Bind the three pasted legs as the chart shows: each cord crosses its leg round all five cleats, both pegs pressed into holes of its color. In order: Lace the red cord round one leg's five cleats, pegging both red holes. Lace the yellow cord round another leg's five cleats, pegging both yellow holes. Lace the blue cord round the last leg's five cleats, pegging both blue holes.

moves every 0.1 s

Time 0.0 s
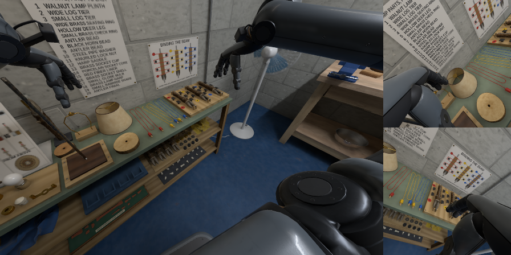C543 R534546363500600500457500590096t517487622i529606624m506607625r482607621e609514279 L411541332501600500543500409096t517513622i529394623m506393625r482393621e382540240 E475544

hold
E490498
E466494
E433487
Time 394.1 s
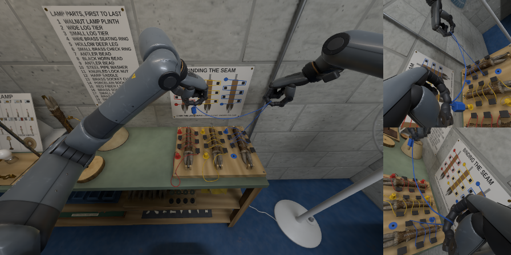C540 R582561357500600500427500568000t515542608i524549609m506545563r486543557e620519256 L504554350493596527414507449000t517461607i524451609m506455563r486457557e421565299 E500540

hold
hold
hold
hold
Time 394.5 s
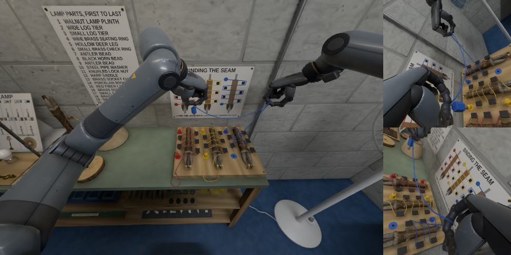C540 R582562357500600500427500568000t515542608i524549609m506545563r486543557e620519256 L504554350493596527414507449000t517461607i524451609m506455563r486457557e421565299 E500540

hold
hold
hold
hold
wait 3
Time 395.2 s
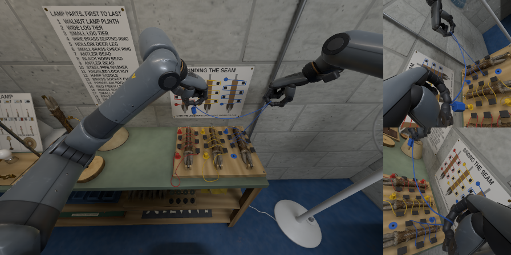C540 R582562357500600500427500568000t515542608i524549609m506545563r486543557e620519256 L504554350493596527414507449000t517461607i524451609m506455563r486457557e421565299 E500540

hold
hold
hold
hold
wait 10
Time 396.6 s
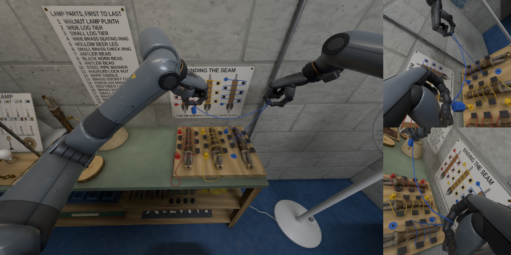C540 R582562357500600500427500568000t515542608i524549609m506545563r486543557e620519256 L504554350493596527414507449000t517461607i524451609m506455563r486457557e421565299 E500540

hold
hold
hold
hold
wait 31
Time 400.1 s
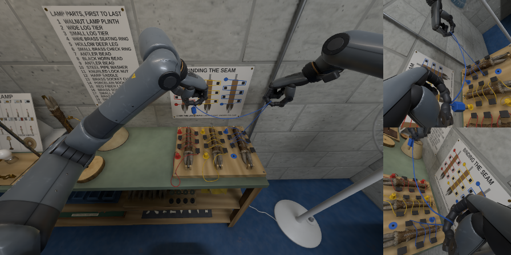C540 R582562357500600500427500568000t515542608i524549609m506545563r486543557e620519256 L504554350493596527414507449000t517461607i524451609m506455563r486457557e421565299 E500540

R492500500500501500500 L489491511502498499500
R483500500500502500500e497495501 L477482521504496498500
R472500501500504500500 L470478525506495498500
R465500502500505500500 L469478524506494498500
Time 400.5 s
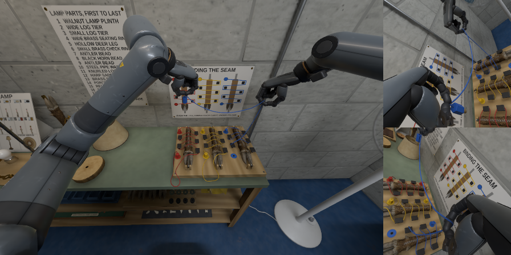C540 R573561357500600500430500571000t515542608i524549609m506545563r486543557e619517257 L494546359493594532418513445000t517461607i524451609m506455563r486457557e418563299 E500540

R463501502500505500500 L469478522506494498500
R463501502500505500500 L470479520506495498500
R463503502501504500500 L472481517506495499500
R463505501501503500500 L475483514505495499500
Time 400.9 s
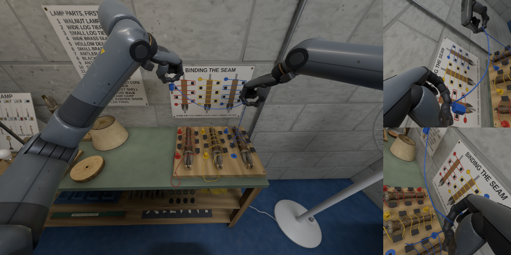C540 R557562358500600500435500576000t515542608i524549609m506545563r486543557e617515261 L481537367493592539423520440000t517461607i524451609m506455563r486457557e413560297 E500540

R465510501500502500500e491493513 L482487509
R467514502 L489493505502498500500
R470520501 L499500501501500501500
R475525498 L509506496499501501500
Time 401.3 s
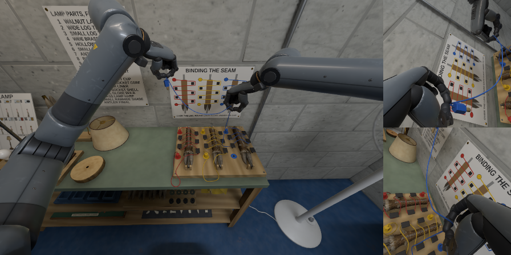C540 R543570358500600499435501576000t515542608i524549609m506545563r486543557e613514268 L478536369492591541424521439000t517461607i524451609m506455563r486457557e412559296 E500540

R485531494501501500500 L516510491497502501500
R494533490 L520512488497503501500
R501531484 L523514487496504501500
R507528479 L524515486496504501500
